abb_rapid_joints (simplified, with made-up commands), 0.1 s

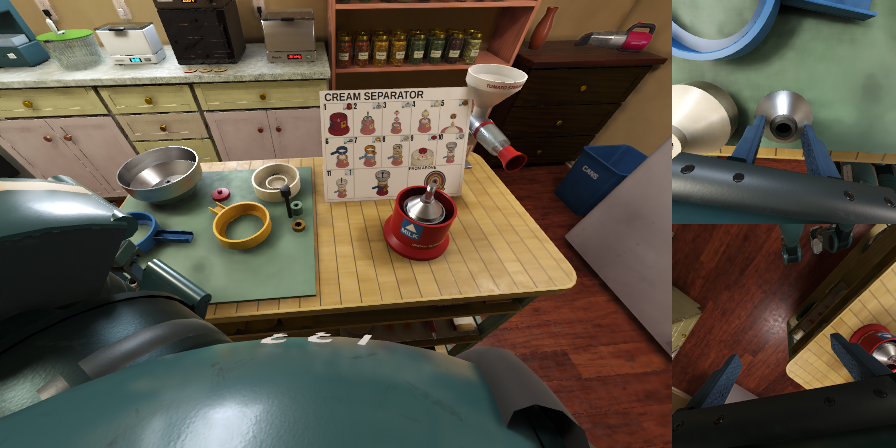R joints 143 56 -114 117 -55 97 -123, 344 -235 363, 0 0 -100, 0 100 0, 110. L joints 93 136 -115 117 -103 71 11, 109 553 44, 0 0 -100, 44 -90 0, 44. Torso joints 440. Base. Head 31 48. Camera 97 40 526, 58 34 -74, 51 -86 0
T_ROB_R: MoveAbsJ [143.3,55.7,-113.6,116.8,-55.0,97.1,-122.9], v10, fine, tool0;
T_ROB_R: g_MoveTo 110.0;
T_ROB_L: MoveAbsJ [93.3,135.6,-115.2,117.4,-103.0,70.8,10.5], v10, fine, tool0;
T_ROB_L: g_MoveTo 44.5;
Set_torso [439.8];
Set_base [0.0,0.0,0.0];
Set_head [30.6,48.0];

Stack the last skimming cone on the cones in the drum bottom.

T_ROB_L: MoveAbsJ [93.3,135.6,-115.2,117.5,-103.1,70.8,10.6], v10, fine, tool0;
T_ROB_L: g_MoveTo 4.5;
Set_head [30.5,48.0];
